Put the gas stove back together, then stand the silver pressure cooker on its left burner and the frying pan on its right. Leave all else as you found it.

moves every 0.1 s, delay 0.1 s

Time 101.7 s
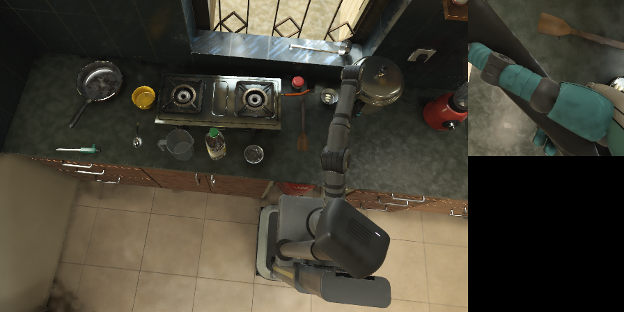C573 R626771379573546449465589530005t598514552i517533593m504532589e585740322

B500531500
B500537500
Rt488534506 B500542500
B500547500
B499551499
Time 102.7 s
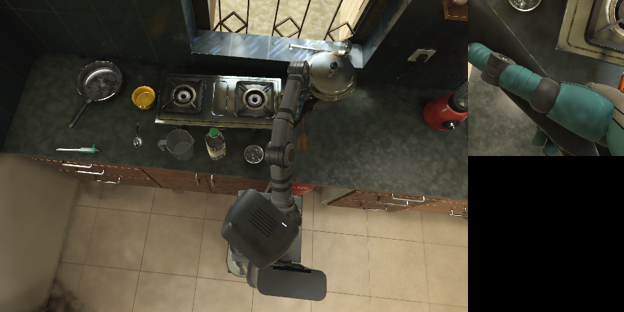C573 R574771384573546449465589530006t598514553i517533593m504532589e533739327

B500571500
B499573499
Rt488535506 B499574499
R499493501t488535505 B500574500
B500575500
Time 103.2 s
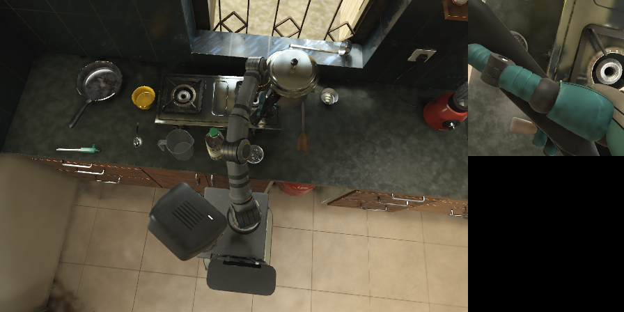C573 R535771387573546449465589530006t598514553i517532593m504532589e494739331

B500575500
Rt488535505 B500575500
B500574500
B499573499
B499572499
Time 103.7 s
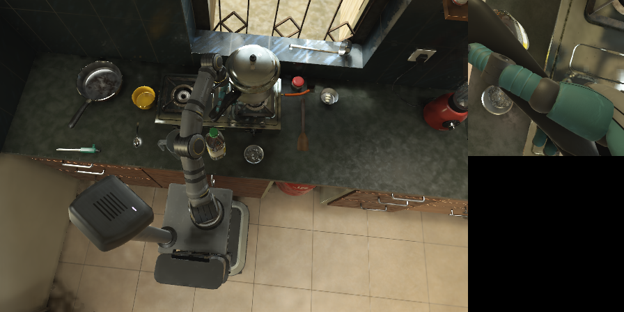C573 R495771391573546448465589530005t598514553i517533593m504532589e454739335

B500570500
B500567500
B500564500
B500561499
Rt488535505 B500557499
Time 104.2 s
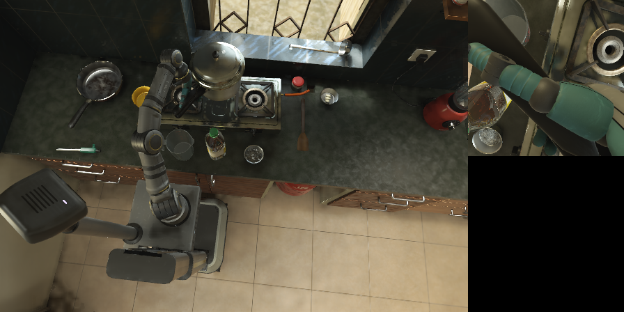C573 R460771394573545448465589530005t598514553i517532593m504532589e419739338

B499553500
R501493501509500496500 B499549500
B500545500
B500540500
R500494502 B500534500
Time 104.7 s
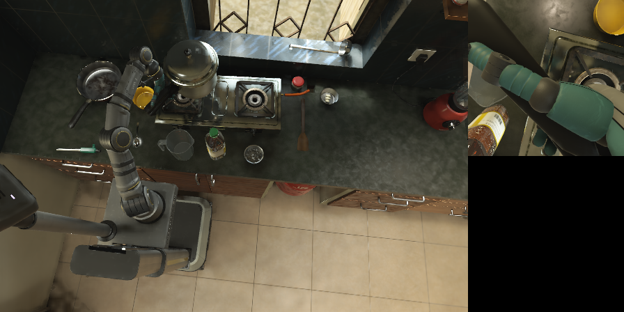C573 R434771397573545449466589530005t598515552i517532593m504532589e394739340

B500529500
B500524500
B500519500
B500513500
B500507500
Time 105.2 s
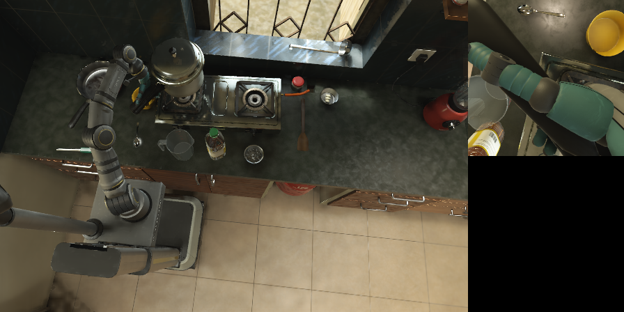C573 R422771398573545449465589530005t598514552i517533593m504532589e382739341

hold
hold
hold
hold
R500499498500500500500
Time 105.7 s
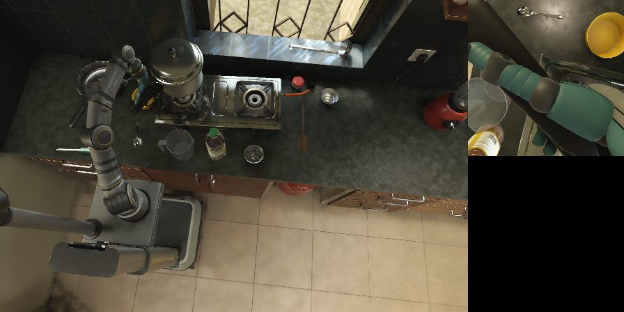C573 R422771398573545448465589530005t598515552i517533593m504532589e381739341

hold
hold
Rt488534506
hold
hold
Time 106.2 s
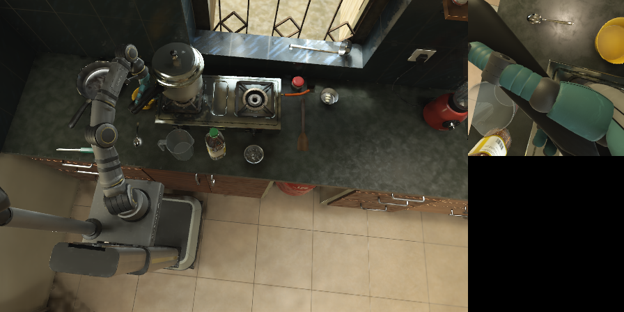C573 R422772397571544445462590522005t598515552i517532592m504531589e383742344

Rt488534507
hold
hold
hold
hold
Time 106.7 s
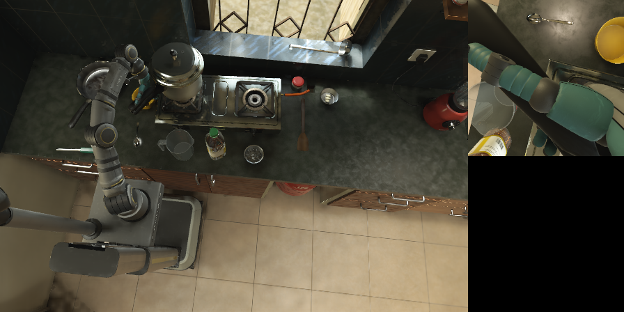C573 R422773397571544445462590523005t598514553i517532592m504531589e383742344

Rt488535506
hold
hold
Rt488535505
R499494502510500496500
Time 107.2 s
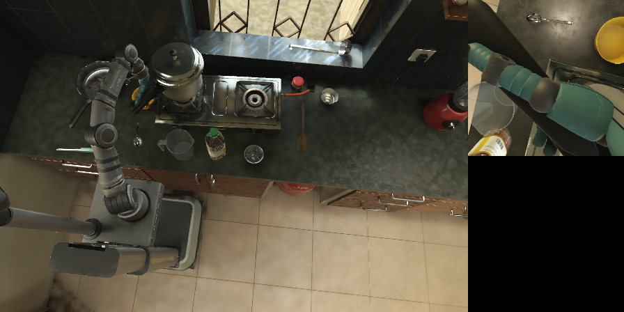C573 R423773397571544445462590523005t598514553i517532592m504531589e383742344

R499495502511500495500
R499497501512500495500
R498498501512499494500
R498500501513499494500
R497501500514500494500
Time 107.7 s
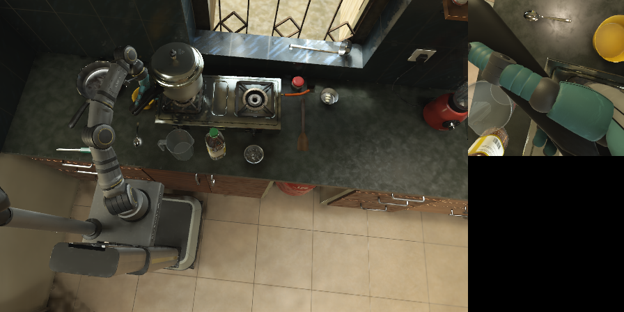C573 R422774397572544447464590526005t598515552i517532592m504532589e381740342

R497505500513500494500
R497511499512500495500
R497516498
R496518498
R496517498
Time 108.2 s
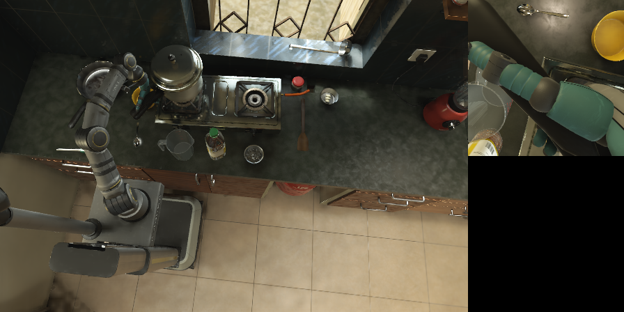C573 R421782396573545449466589530004t598515552i517532592m504532589e378737338

R496514498
R497510499t488534507
R498507499
R499503500t487534507
hold
